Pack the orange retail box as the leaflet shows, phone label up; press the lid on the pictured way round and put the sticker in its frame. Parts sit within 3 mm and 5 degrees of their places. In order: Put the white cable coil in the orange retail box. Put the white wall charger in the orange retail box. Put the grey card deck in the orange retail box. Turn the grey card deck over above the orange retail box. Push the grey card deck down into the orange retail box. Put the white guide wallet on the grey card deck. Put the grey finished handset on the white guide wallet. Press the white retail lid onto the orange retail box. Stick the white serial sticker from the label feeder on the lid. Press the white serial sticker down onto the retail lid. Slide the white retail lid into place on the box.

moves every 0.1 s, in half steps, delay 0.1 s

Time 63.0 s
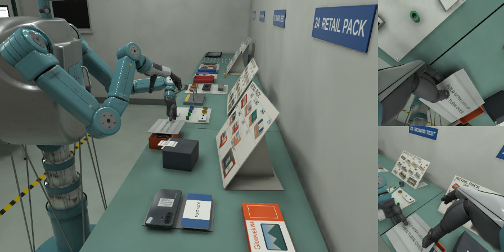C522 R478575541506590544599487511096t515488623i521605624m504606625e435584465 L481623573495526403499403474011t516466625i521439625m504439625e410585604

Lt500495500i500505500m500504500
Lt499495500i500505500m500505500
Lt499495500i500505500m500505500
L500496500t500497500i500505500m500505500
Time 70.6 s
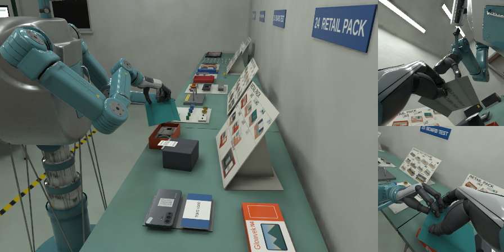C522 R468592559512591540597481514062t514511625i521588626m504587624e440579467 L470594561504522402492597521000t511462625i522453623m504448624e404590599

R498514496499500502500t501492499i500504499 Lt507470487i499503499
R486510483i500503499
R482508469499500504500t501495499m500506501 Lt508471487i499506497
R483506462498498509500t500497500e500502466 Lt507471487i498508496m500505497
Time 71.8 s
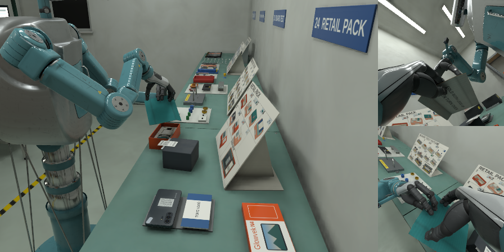C522 R471588554485593534597506524082t515498624i521595625m504595625e445574465 L470592560504521402493598520000t512458624i521449625m504446625e404590598

hold
hold
Li497510495
R490504502501508493500
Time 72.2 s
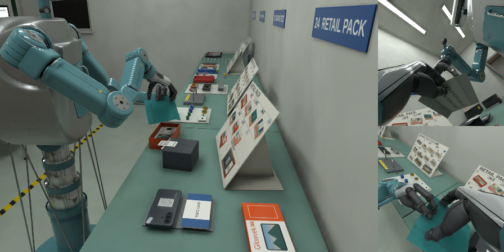C522 R472588554486593534597506524082t515498624i521595625m504595625e446573466 L470592560504521402493598520000t513458624i523449625m504446625e404590598

R474508506503520481500
R467514508504526474500 Lt508474488i498513494
R474518509505522475500
R485522511505516475500e485516508
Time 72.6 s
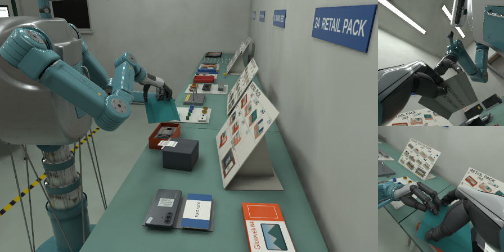C522 R467590556504593537599492510082t515498624i521595625m504595625e442577468 L470592560504521402493598520000t513458624i520448625m504446625e404590598

R494524510502514473500 Lt509474488i500514494
R497524510501512472500
R499524510502510473500i500501500
R506522508501506480500m500499501 Lt510472487i498508496
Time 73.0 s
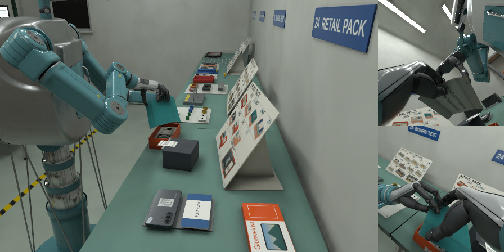C522 R467593558526588539596472499082t514498624i521594625m504596625e439580469 L470593561504521402492597521000t512460625i523451624m504446625e404590599

R515516505i501501500 Li497506497
R516512503i501501500
R513510503m501502501 Lt512471487i498508496
Li499511495
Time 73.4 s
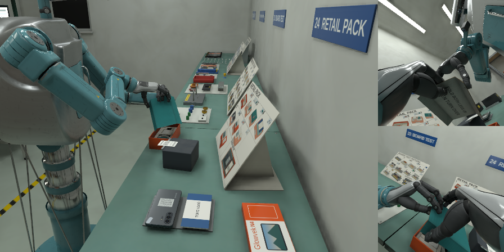C522 R469594558533586539594465497084t514496624i521595626m504594625e438581470 L470593561504521402493598521000t512459624i521449625m504446625e404590599

Rt502503501
Rt502504501 Lt510474487i499515493
R503504500
R497504492500502500500t501505501 Li497514494
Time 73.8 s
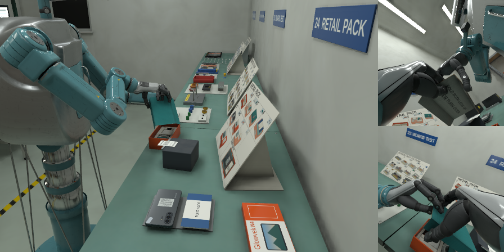C522 R469595559533586539594466498085t515496624i521596626m505596626e438581470 L470593560504521402493598521000t515458624i524448625m504447625e404590599

R486502480 Li495512495
R478502470498496499500t500505500m499500499
R479498466497486500500t500504500m499499499e505498454 Lt508475488i497515493
R488492468495478509500t499503500e517486449
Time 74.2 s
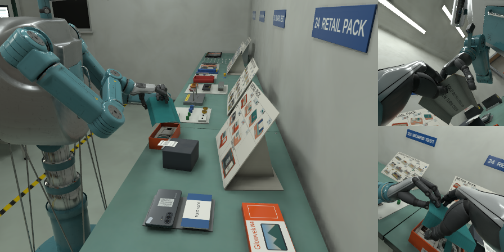C522 R466595554533586539594465499081t516500625i522596625m504596625e437582466 L470592560504521402493598520000t516457624i522446626m504447624e404590598

R495484475493472520500t499499500e526476454 Li499517492
R508478488495474527500t499497500e529472469 Lt507475488i501518491m500506497
R521476503497482529500i499499500 Li499517492
R532478515500488524500 Lt503475488i495514494m500505497
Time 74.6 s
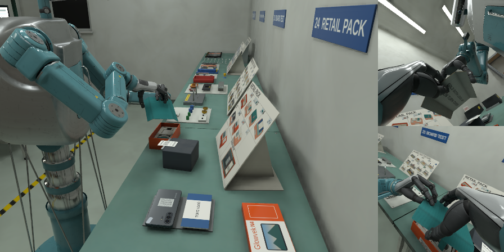C522 R465592550512591540596479518083t515498624i522596625m504596625e442578457 L470592560504521402493598520000t519457624i523446625m504448624e404590598

R536484523506492518500 Li498517492m501503498
R531490519505496512500
R516496509503498505500
Lt503476489i498517493m500506498
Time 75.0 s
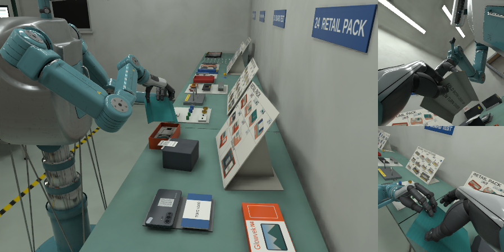C522 R471589554499591542597491523083t515498625i521595625m504596625e446574459 L470592560504521402493598520000t518457624i521446625m504447624e404590598

hold
Rt500501500
Rt500494500i500506500m500506500
Rt500490498i500511498m500511500
